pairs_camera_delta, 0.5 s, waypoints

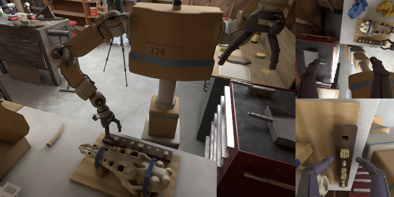R -169 196 925, 28 81 51, 32 -58 75, 57, tips 0 -37 146, 0 37 146. L 301 -107 523, -3 78 62, -99 -11 10, 126, tips 0 75 146, 0 -74 147. Base. Camera 806, 3 -78 -62

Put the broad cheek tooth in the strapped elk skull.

R: position x=+0 y=+10 z=+6 rotation rx=-0.1 ry=+0.0 rz=+0.0 grip=-22 thumb thumb_x=+0 thumb_y=+12 thumb_z=+0 index index_x=+0 index_y=-12 index_z=+0 | L: position x=+0 y=+0 z=+0 | base forward=+0 left=+0 turn_left=+0.0
